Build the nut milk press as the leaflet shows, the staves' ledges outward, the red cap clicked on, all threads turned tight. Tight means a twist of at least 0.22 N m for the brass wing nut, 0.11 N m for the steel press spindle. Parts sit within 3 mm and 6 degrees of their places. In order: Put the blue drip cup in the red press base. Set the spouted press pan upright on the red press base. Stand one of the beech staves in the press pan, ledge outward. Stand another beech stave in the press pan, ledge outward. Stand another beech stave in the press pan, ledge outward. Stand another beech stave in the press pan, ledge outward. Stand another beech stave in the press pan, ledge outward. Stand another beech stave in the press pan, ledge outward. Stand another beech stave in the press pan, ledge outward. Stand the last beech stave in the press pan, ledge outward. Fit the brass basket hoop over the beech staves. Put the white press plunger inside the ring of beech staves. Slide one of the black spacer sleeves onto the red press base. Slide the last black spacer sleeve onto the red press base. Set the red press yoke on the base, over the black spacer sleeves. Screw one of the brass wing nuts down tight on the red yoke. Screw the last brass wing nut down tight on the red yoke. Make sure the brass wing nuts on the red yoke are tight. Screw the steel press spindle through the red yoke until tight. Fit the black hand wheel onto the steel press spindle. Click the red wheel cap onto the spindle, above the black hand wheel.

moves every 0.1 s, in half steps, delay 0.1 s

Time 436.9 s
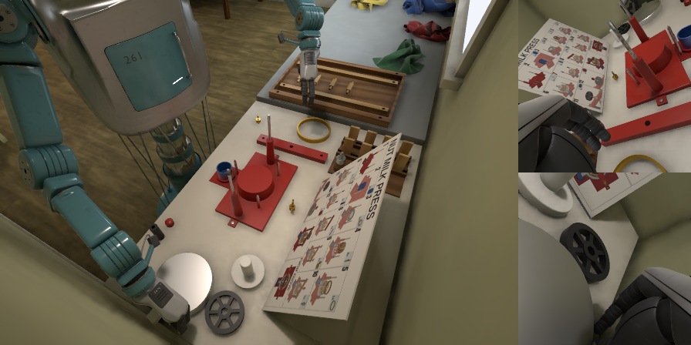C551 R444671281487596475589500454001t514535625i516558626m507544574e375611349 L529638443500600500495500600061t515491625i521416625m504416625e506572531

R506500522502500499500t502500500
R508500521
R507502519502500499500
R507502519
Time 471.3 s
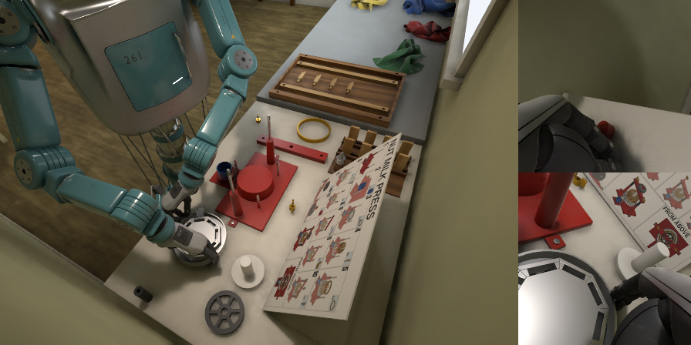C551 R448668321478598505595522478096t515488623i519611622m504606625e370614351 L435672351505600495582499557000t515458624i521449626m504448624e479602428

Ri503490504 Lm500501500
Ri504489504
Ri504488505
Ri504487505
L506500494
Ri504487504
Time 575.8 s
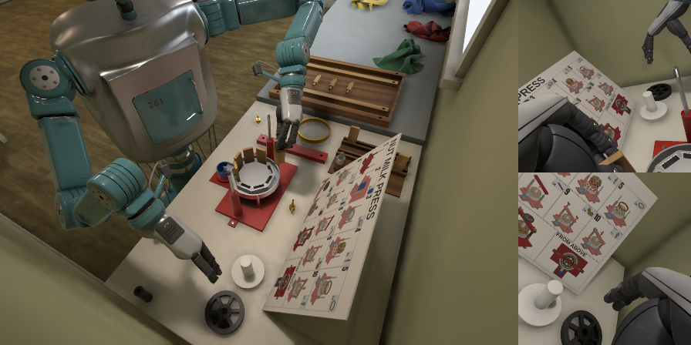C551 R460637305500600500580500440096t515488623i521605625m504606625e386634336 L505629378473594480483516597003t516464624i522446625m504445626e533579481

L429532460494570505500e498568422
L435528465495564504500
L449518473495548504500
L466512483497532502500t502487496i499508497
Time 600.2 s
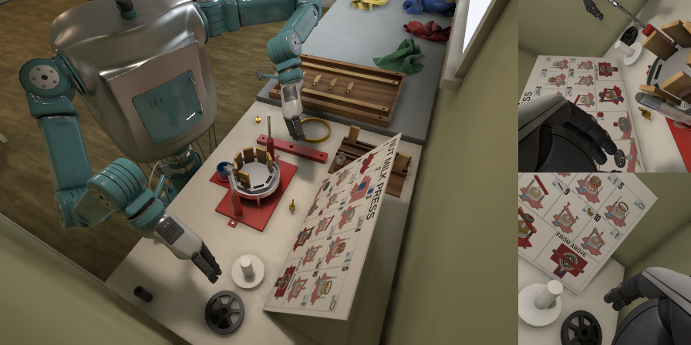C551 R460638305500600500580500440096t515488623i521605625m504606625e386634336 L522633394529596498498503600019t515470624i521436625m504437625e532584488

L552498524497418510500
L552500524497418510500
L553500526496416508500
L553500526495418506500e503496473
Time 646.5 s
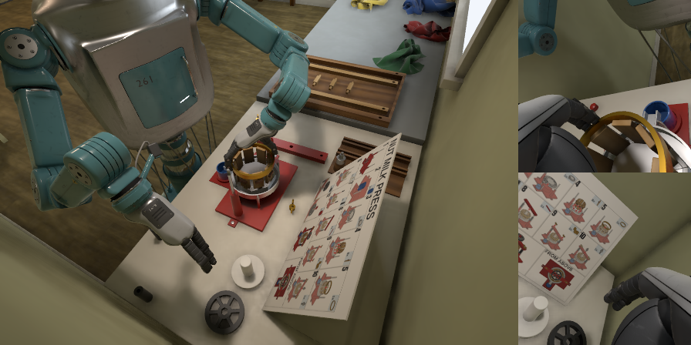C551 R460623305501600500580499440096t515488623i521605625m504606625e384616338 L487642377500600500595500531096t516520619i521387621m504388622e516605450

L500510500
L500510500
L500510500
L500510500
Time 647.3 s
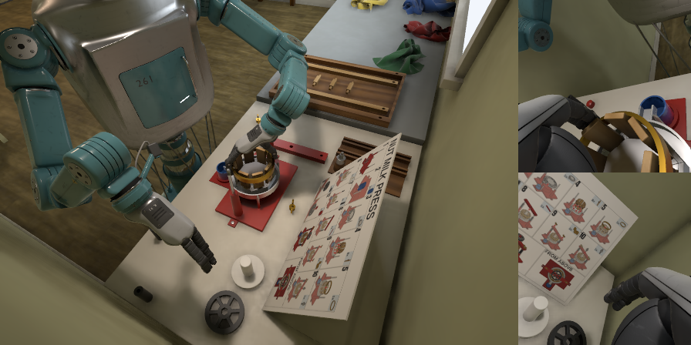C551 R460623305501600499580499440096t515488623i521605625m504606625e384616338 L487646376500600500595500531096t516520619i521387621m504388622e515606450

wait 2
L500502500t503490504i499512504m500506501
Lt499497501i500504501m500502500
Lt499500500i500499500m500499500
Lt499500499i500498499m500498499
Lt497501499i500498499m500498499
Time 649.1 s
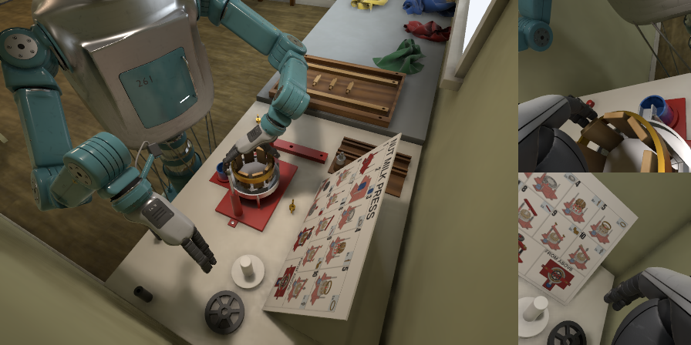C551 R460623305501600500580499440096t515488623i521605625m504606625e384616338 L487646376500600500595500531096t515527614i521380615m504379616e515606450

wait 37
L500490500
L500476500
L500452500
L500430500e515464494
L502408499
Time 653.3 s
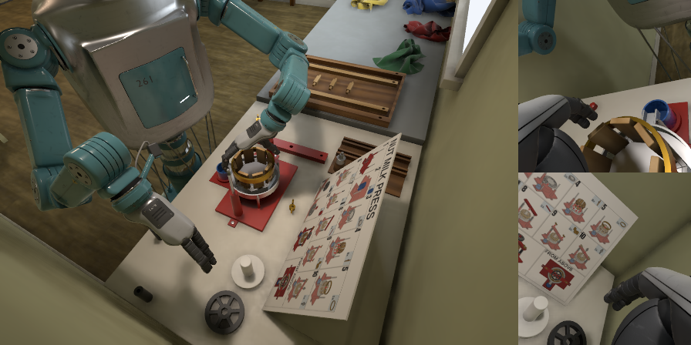C551 R460623305501600500580499440096t515488623i521605625m504606625e384616338 L487641376500600500595500531096t515527614i521380615m504379616e516604450

L505396494500496500500t500497502i500503502m500503502
L515404479503488500500t500492505i500509506m500509506
L528426463506480501500t500488507i500512508m500512508
L541462444507470503500i500512507m500512507
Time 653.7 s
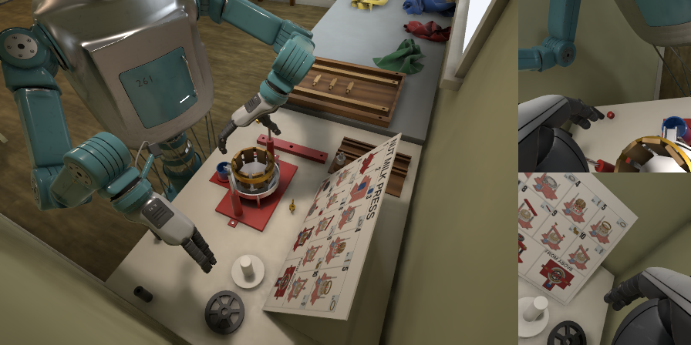C551 R460623305501600499580499440096t515488623i521605625m504606625e384616338 L489621374500600500594499535096t515524616i521383617m504382618e518594446

L548496433507464503500t500494504i500513505m500513504
L544536441504466502500t500497502i500513503m500513502
L535570453503474500500t500495502m500511500
L522600469503482500500t500491502i500509500m500512500
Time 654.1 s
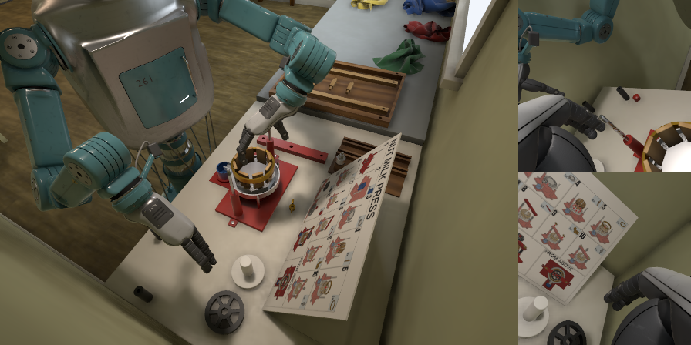C551 R460623305501600499580499440096t515488623i521605625m504606625e384616338 L497618362498600505583499555096t515514622i521399625m504398625e516589438

L514616482500490500500t500489502i500511500m500512500
L509612491500494500500t500491501i500512500m500512500
L505594494500496500500t500489500i500512500m500512500e486532498
L503566493499496498500t500489500i500512500m500512500e490518497
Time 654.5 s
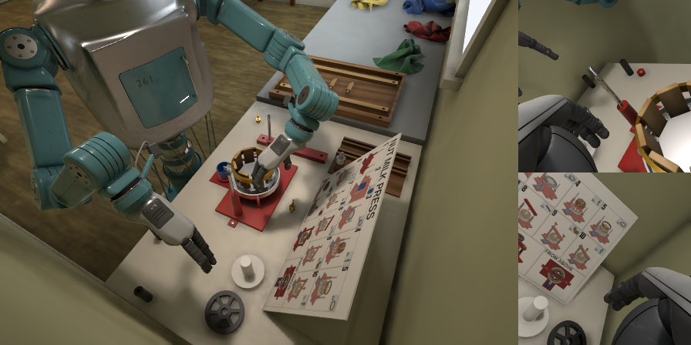C551 R460623305501600499580499440096t515488623i521605625m504606625e384616338 L501640358496600506578499563075t515503625i521412625m504413625e511598436

L502540496t500489500i500512500m500512500
L502518499t500489500i500512500m500512500
L501508502t500489500i500512500m500512500
Lt500489500i500512500m500511500
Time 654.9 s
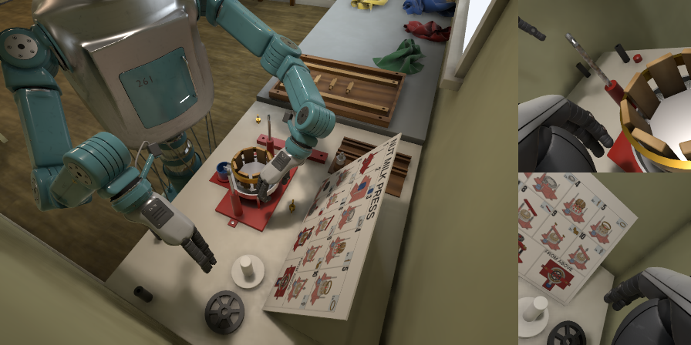C551 R460623305501600499580499440096t515488623i521605625m504606625e384616338 L502650357497600506577499564047t515490625i521427625m504428625e509600436

Lt500489500i500505500m500505500
Lt500489500i500504500m500504500
Lt500488500i500502500
Lt500498499i500504499m500502499
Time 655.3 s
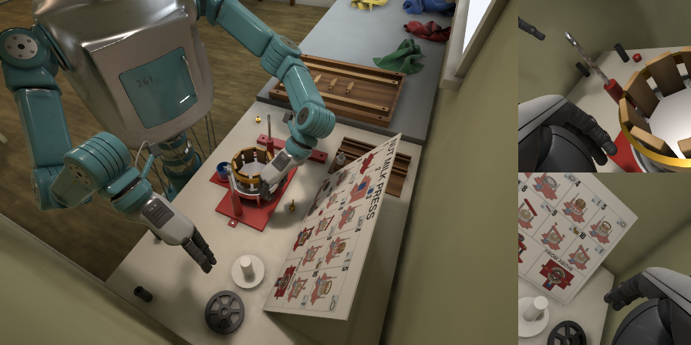C551 R460623305501600500580499440096t515488623i521605625m504606625e384616338 L502651357497600506577499564025t515477625i521437626m504438626e509601436

Lt501492498i500507498m500503499
Lt500496500i501500500m500499500
Lt501494499i500502500m500501500
Lt500502501i500497501m500499501
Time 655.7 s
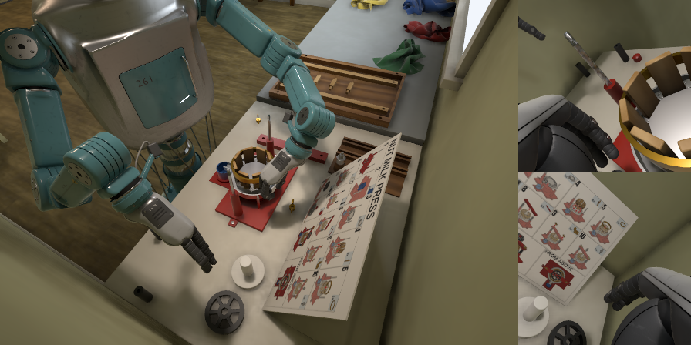C551 R460623305501600500580499440096t515488623i521605625m504606625e384616338 L502651357497600506577499564012t515468624i521443624m504440625e509601436

Lt500500501i500498500m500499500
Li500500501m500501500
L500506500t500495500i500504500m500505500
L500514500t500494500
L500524500t500494500i500506500m500505500
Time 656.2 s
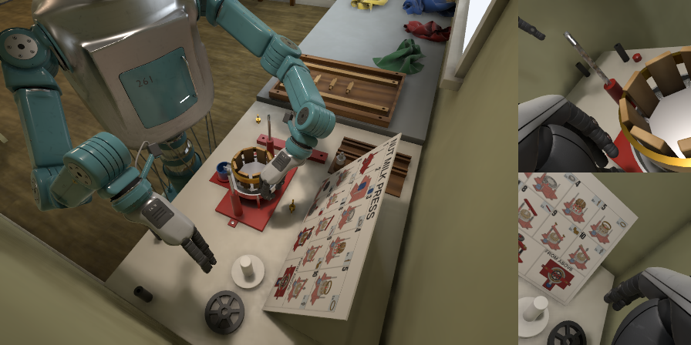C551 R460623305501600500580499440096t515488623i521605625m504606625e384616338 L502651357497600506577499564011t515467625i521441626m504441625e509601436

L498530501t500495500i500505500m500505500
L497530502t500495500i500505500m500505500
L497524502t500498499i500502499m500501499
L496514505t500493498i499505499m500502499
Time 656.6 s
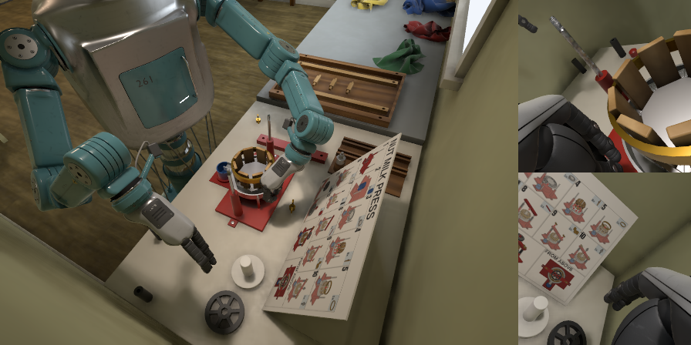C551 R460623305501600500580499440096t515488623i521605625m504606625e384616338 L501657357497600506577499564000t515460625i521448626m504448626e508603436

L496506508t501489496i499508497m500503498
L499502508t501488496i499509497m500504499
L499500506t500497499i500504498m500501500
Lt501497499i500503499
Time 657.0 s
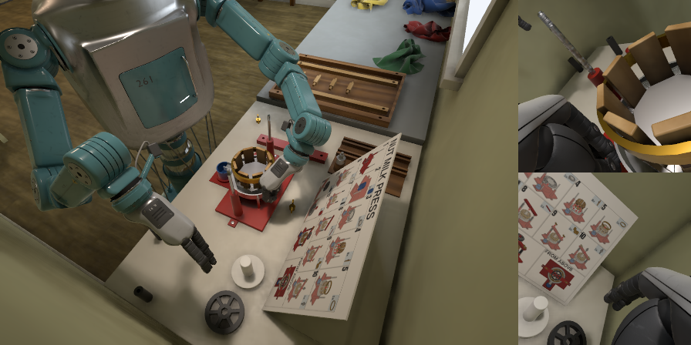C551 R460623305501600500580499440096t515488623i521605625m504606625e384616338 L501659359497600506577499564000t515458624i521449626m504450624e508605438

hold
L500500503
Li500503499
Lt500497499
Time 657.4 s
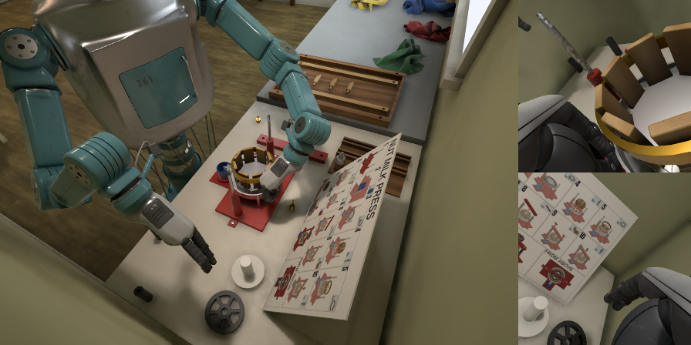C551 R460623305501600500580499440096t515488623i521605625m504606625e384616338 L501659359497600506577499564000t515458624i521449626m504450625e508605438

L500500500
hold
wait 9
L502500499
L502498496
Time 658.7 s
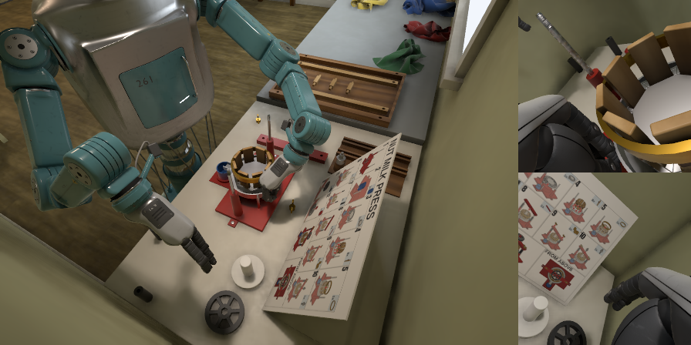C551 R460623305501600500580499440096t515488623i521605625m504606625e384616338 L501659359497600506577499564000t515458624i522449626m504450625e508605438

L503494493
L503488493
L503476493
L503466493
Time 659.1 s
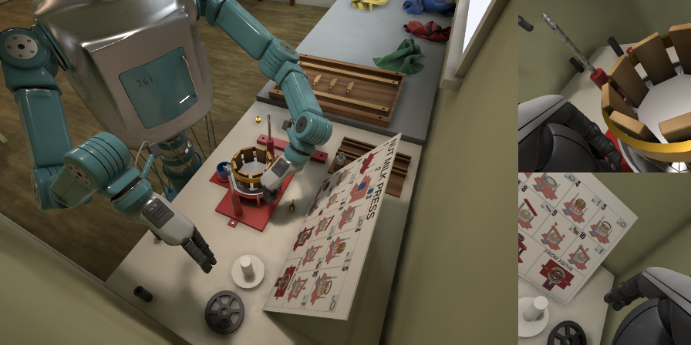C551 R460623305501600500580499440096t515488623i521605625m504606625e384616338 L501657358497600506577499564000t515458624i522449626m504450625e508604437

L501468494t500500499i500500499m500497500
L500476497t500505500i500494500m500493501
L500488500t500508501i500489501m500490501
Li499492500
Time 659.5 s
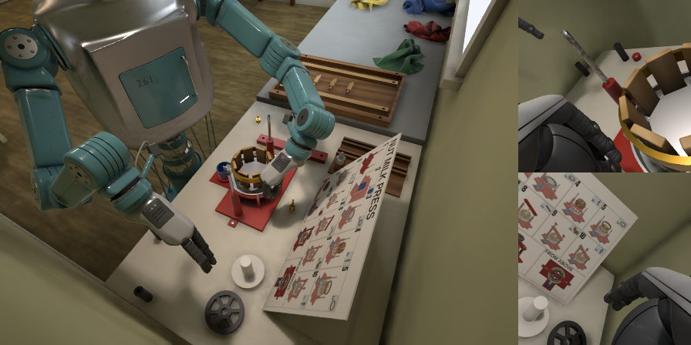C551 R460623305501600500580499440096t515488623i521605625m504606625e384616338 L501651357497600506577499564000t515460624i522448625m504447625e509601436

hold
hold
hold
hold
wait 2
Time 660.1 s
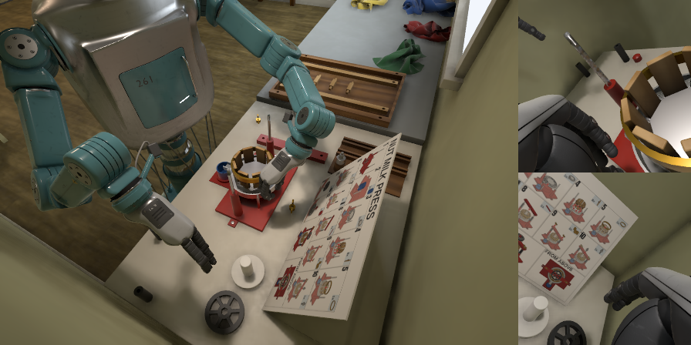C551 R460623305501600500580499440096t515488623i521605625m504606625e384616338 L502651357497600506577499564012t515466625i521440625m504439626e509601436

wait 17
R508510501500494500500t500510502i500495501m500496500 L500486500
R518520504501488502500t500516502i500490501m500490500 L500468500
R535538507501478502500t500516501i500489500m500488500 L506448505500496500500
R549556509500466500500t500512500m500488500 L513434515500490500500
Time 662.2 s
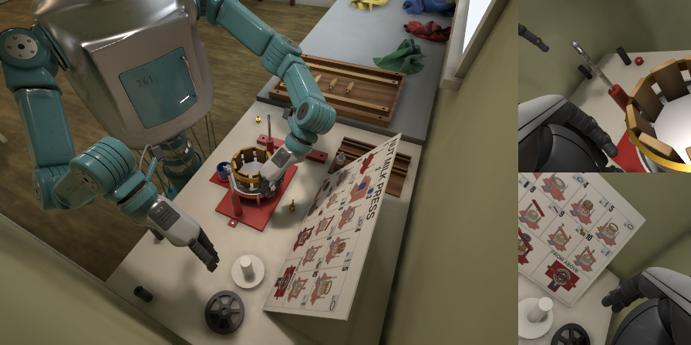C551 R463626306500600500584500445084t515499625i521596627m504599625e384616338 L501646357497600506576499564012t515466625i521440625m504439626e510600436

R563574512500456500500t500510500i500493499m500488500 L530436535500476500500
R571582513500452500500t500513500i500489500m500488500 L547448555500462500500e552490583
R568576513500456500500t500511500i500488500m500488500 L565470576499448498500
R558562512499462498500t500504500i500488500m500489500 L577488590497440500500
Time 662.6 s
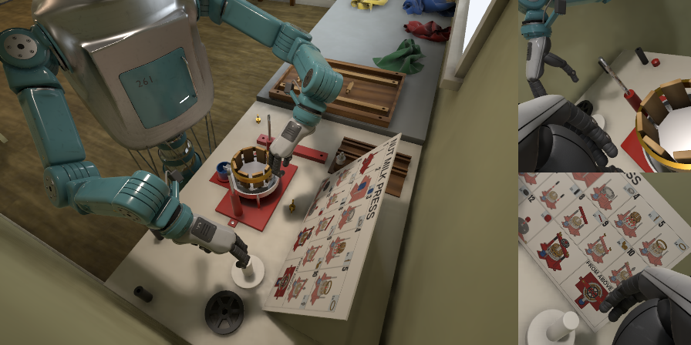C551 R476641308499600501597501474056t515514625i521584626m504584625e390617340 L509634366497600505561498579012t515466625i521440625m504439626e518597447

R540544508499474498500t500502500i500495500m500495500 L583496598497434500500
R525528504500484500500t500498500i500499500m500499500 L584500600499432498500
R511514502502492499500t500505499i500497499m500499499 L584504600500432497500
Rt500501500i500498500m500498500 L583506598500432497500
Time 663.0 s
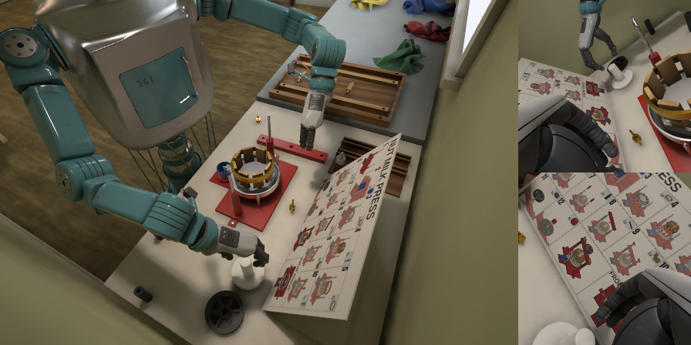C551 R484650310499600501600501492046t515516625i521577625m504577625e398614342 L527633386497600501516499599012t515466625i521440625m504439626e525598475

R500500500t500503500i500497500m500498500 L583508598500432497500
Rt501509499i500494500m500496500 L582514596500432497500
Rt500503500i500498500m500499500 L575516587500440497500
Rt500498500i500502500 L563514573500448497500
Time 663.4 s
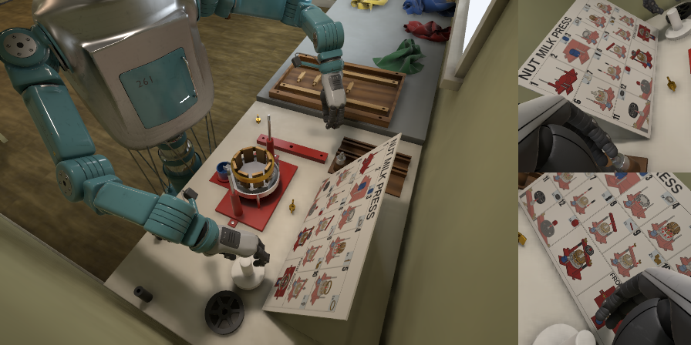C551 R484650310500600501600500492035t516523624i521572625m504574625e398614342 L545636407499600500467500594012t515466625i521440625m504439626e524593498

L545510552500462497500
Ri500502500 L528508532502478499500
L513504515500490500500
L506502505500496500500
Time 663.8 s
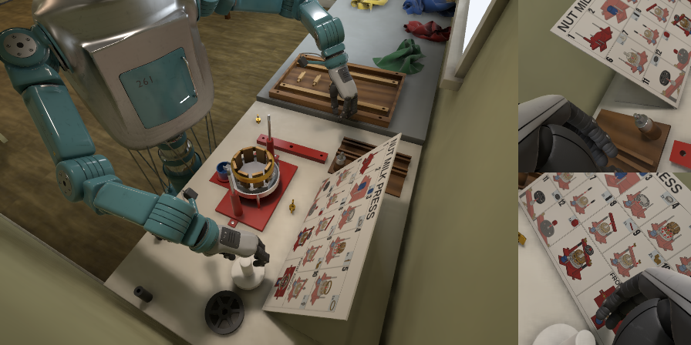C551 R484650310500600501600500492041t515519624i521575625m504574625e398614342 L553638417500600500446500584012t515466625i521440625m504439626e522590507

L500500500
hold
hold
R500506500
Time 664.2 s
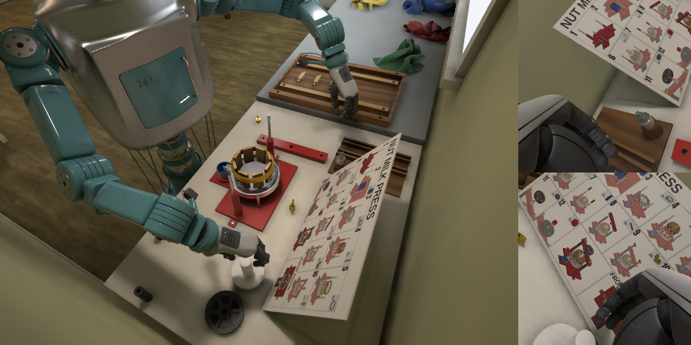C551 R484650310500600501600500492041t515519624i521575625m504574625e398614342 L553638417500600500445500584012t515466625i521440625m504439626e521590508

R500512500
R500522500
R500530500
R501532502
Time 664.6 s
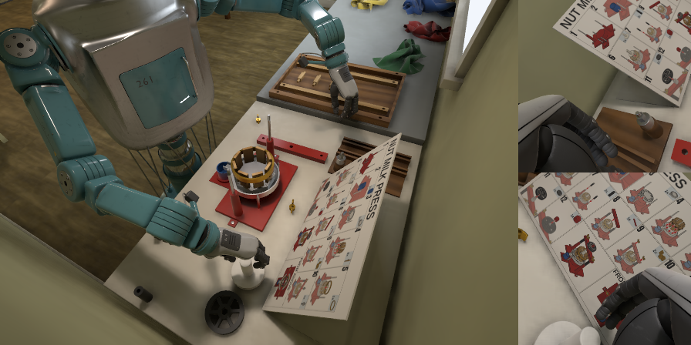C551 R484653310500600501600500492041t515519624i521575625m504574625e398615343 L553638417500600500445500584012t515466625i521440625m504439626e521590508

R500530503
R500520500
R500512500
hold
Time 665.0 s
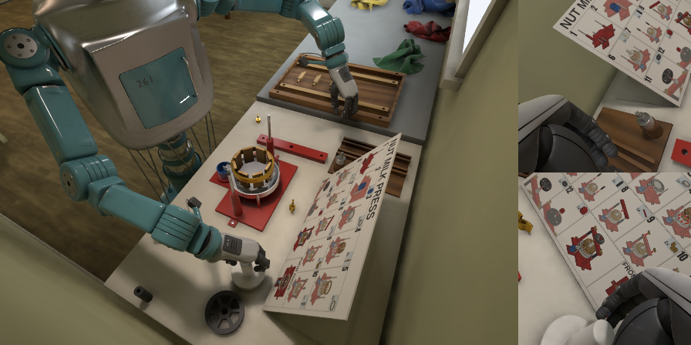C551 R484659310500600501600500492041t515519624i521575625m504574625e398616344 L553638417500600500445500584012t515466625i521440625m504439626e521590508

hold
Rt500503500i500498500m500497500
Rt500509500i500492500m500492500
Rt500512500i500488500m500488500
Rt500511500i500488500m500488500
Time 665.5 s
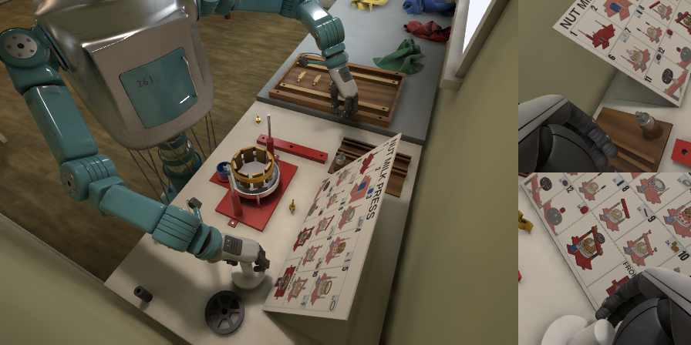C551 R484659310500600501600500492035t515522624i521572625m504571625e398617344 L553638417500600500445500584012t515466625i521440625m504439626e521590508

Rt500501500i500499500m500499500
Rt501506498i500498498m500501499
Rt501513496i499494497m500500498
Rt501514495i499492497m500497498
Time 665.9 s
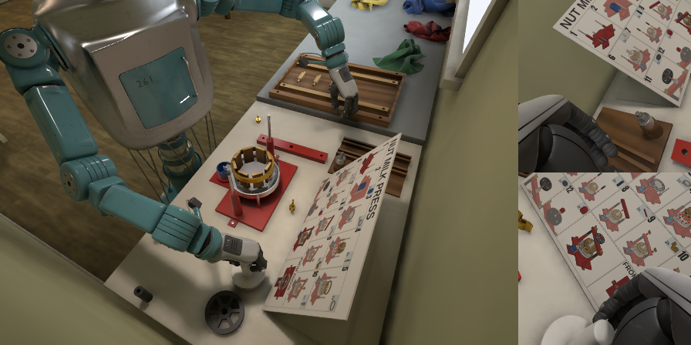C551 R484659310500600501600500492023t515527625i521566625m504565625e398616344 L553638417500600500445500584012t515466625i521440625m504439626e521590508

Rt501514496i499490497m500494498
Rt501513497
Ri500489498
Rm500496499
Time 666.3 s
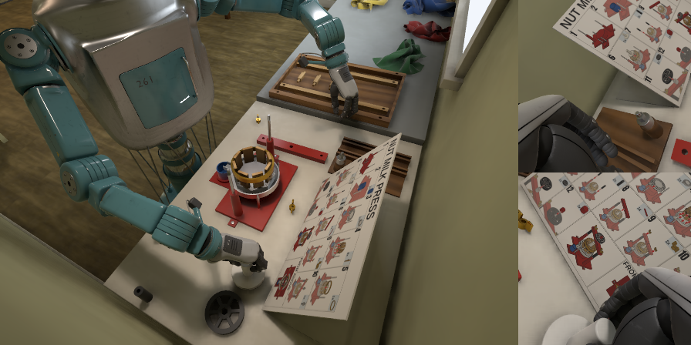C551 R484659310500600501600500492021t515529624i521566625m504564625e398617344 L553638417500600500445500584012t515466625i521440625m504439626e521590508

hold
hold
R501494502
R500484503
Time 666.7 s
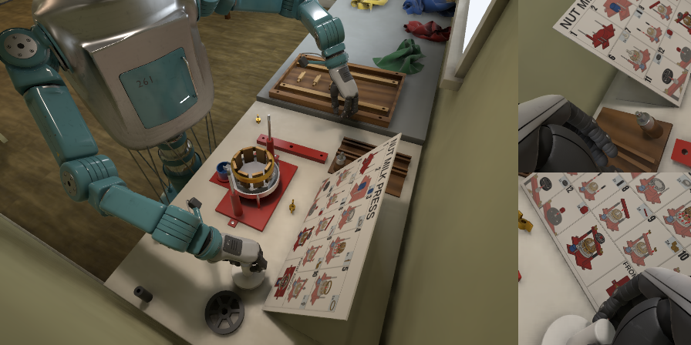C551 R484659310500600501600500492021t515529624i521565625m504564625e398617344 L553638417500600500445500584012t515466625i521440625m504439626e521590508

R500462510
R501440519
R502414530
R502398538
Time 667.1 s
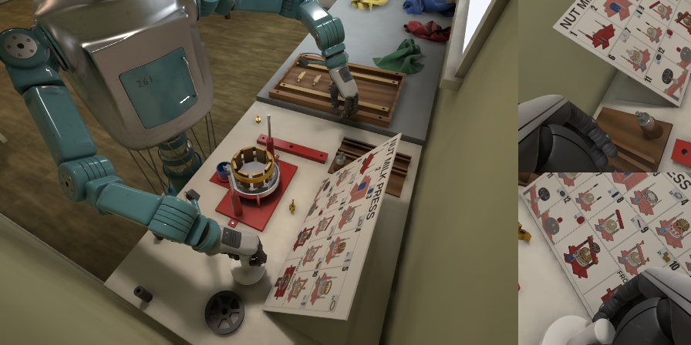C551 R484652312500600501600500492021t515529624i521565626m504564625e397616343 L553638417500600500445500584012t515466625i521440625m504439626e521590508

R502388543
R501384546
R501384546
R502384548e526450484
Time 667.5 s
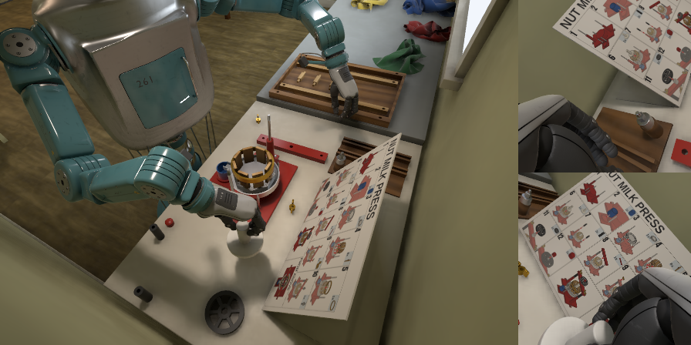C551 R484629321500600501600500492020t515529624i521565625m504564625e399611341 L553638417500600500445500584012t515466625i521440625m504439626e521590508

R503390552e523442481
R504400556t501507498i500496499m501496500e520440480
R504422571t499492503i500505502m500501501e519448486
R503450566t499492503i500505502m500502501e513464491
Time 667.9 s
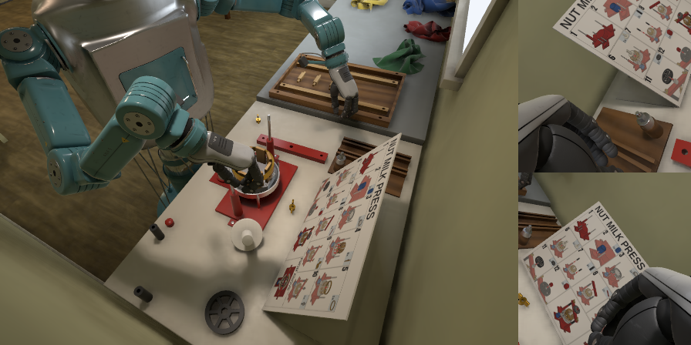C551 R485605332500600500600500492000t516542621i521555623m504560624e404600337 L553638417500600500445500584012t515466625i521440625m504439626e521590508

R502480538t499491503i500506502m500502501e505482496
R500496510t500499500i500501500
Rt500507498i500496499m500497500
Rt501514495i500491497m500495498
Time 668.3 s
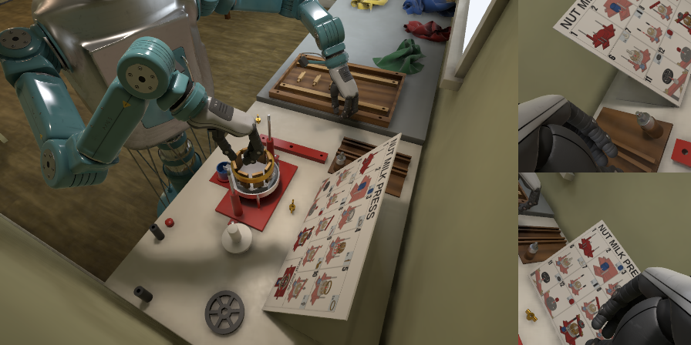C551 R485598341500600501600500492012t515534624i521561625m504562625e406595336 L553637417500600500445500584012t515466625i521440625m504439626e521589508

R500500500t501513496
Rt500493502i500504501m500501500
Ri500505502m500503502
Rt499488503i500506502m500504502
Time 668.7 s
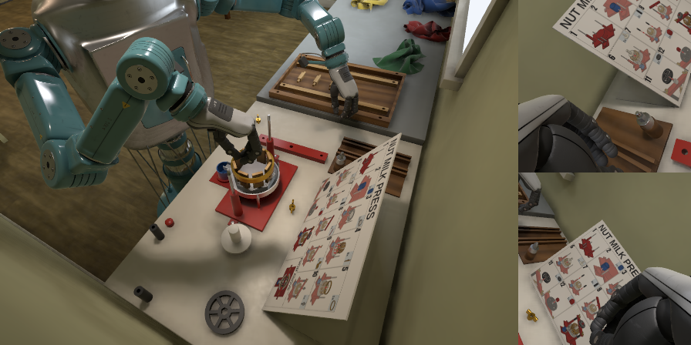C551 R485599341500600501600500492000t516543621i521556623m504557623e406595336 L553638417500600500445500584012t515466625i521440625m504439626e521590508

R499510498t499488501i500509501m500508501
R496522495t500486500i500513500m500513500
R491546491t500487500i500513500m500513500
R487572485i500508500
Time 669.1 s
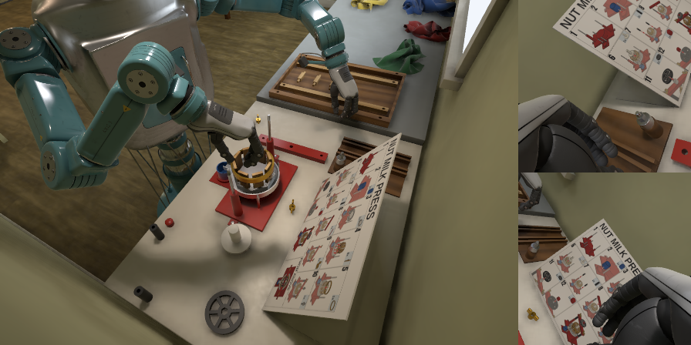C551 R485601341500600501600500492024t515527624i521567625m504566625e405597336 L553638417500600500445500584012t515466625i521440625m504439626e521590508

R482596481
R479612478
R478620476
R475622476
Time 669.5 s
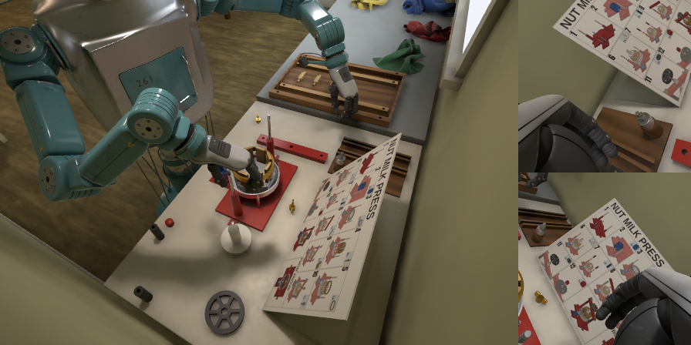C551 R481620337500600501600500492041t515519624i521574625m504575625e396608337 L553638417500600500445500584012t515466625i521440625m504439626e521590508

R476612478497500500500
R482596481
R488572487
R490548490
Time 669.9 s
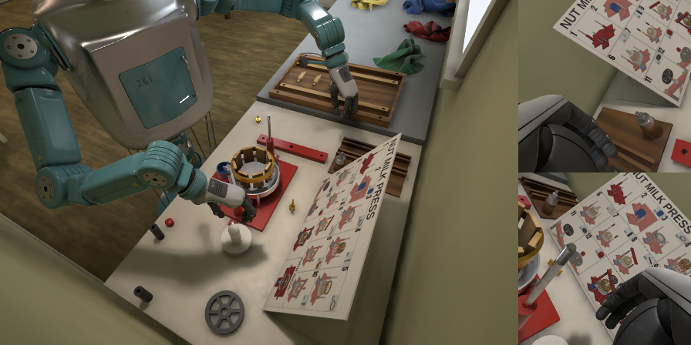C551 R477643332500600500600500492041t515519624i521574625m504575625e385618340 L553638417500600500445500584012t515466625i521440625m504439626e521590508

R495524496
R499508498
hold
hold
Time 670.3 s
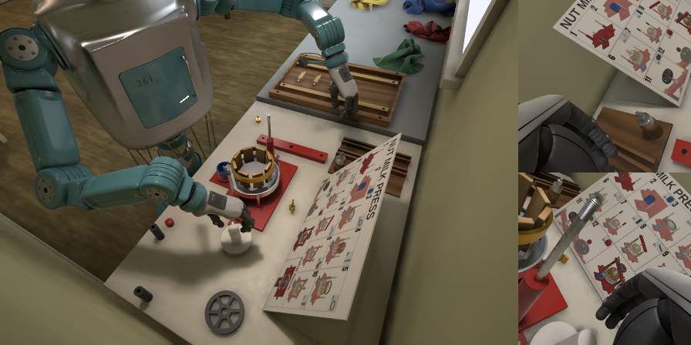C551 R476650331500600500600500492041t515519624i521574625m504575625e383620341 L553638417500600500445500584012t515466625i521440625m504439626e521590508

R500504500
R501510502
R501520502
R500528500
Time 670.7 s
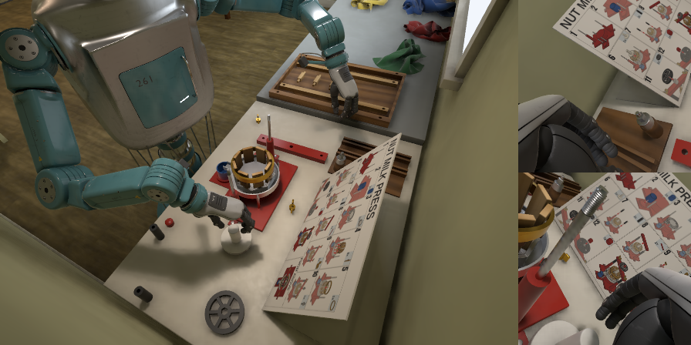C551 R476652331500600500600500492041t515519624i521574625m504575625e383621341 L553638417500600500445500584012t515466625i521440625m504439626e521590508

R500530500
R500526500
R500518500
R500510500
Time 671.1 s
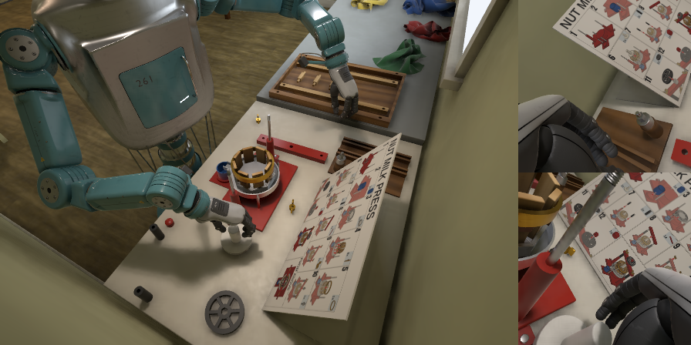C551 R476657331500600500600500492041t515519624i521574625m504575625e382623343 L553638417500600500445500584012t515466625i521440625m504439626e521590508

R500504500
hold
Rt500502500i500498500m500497500
Rt500508500i500492500m500491500
Rt500512500i500488500m500488500
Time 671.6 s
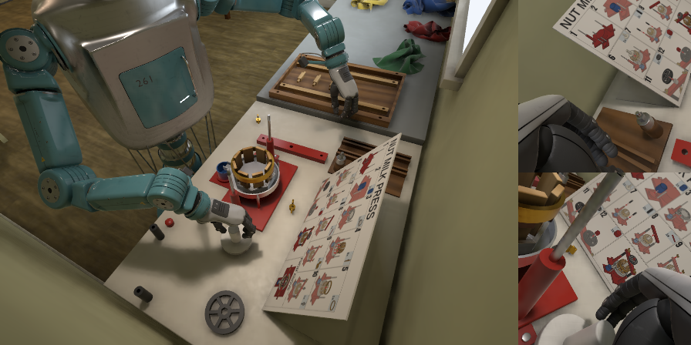C551 R476658331500600500600500492040t515519624i521574625m504574625e382623343 L553638417500600500445500584012t515466625i521440625m504439626e521590508

Rt500511500i500488500m500488500
Rt500509500i500495500m500494500
Rt501501499m500500499
Rt501507498i500495498m500499499
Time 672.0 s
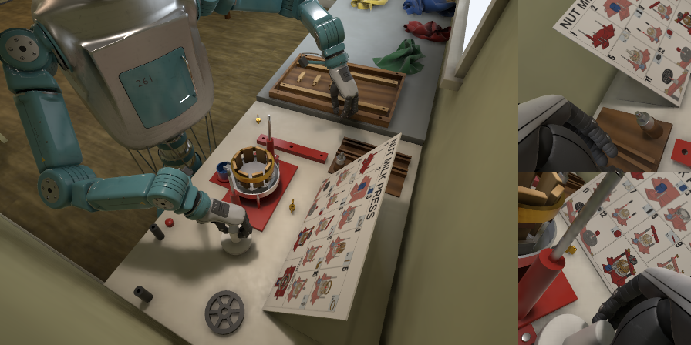C551 R476658331500600500600500492022t515527625i521565626m504563626e382623343 L553638417500600500445500584012t515466625i521440625m504439626e521590508

Rt502513496i499490497m500496498
Rt502516495i499490496
Rt502516495i499489496m500495498
hold
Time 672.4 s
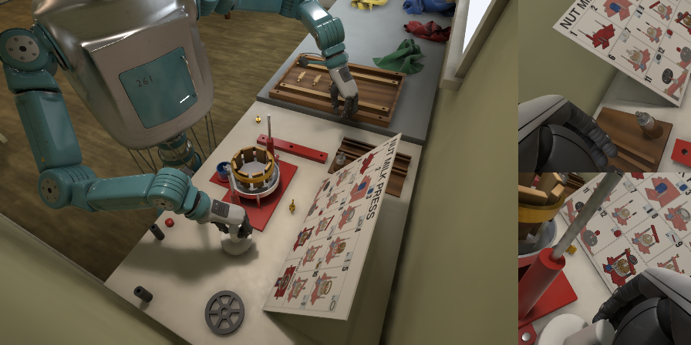C551 R476658331500600500600500492020t515528624i521564625m504563625e382623343 L553638417500600500445500584012t515466625i521440625m504439626e521590508

Rt501515496i500488497
hold
R500498500
R500492500
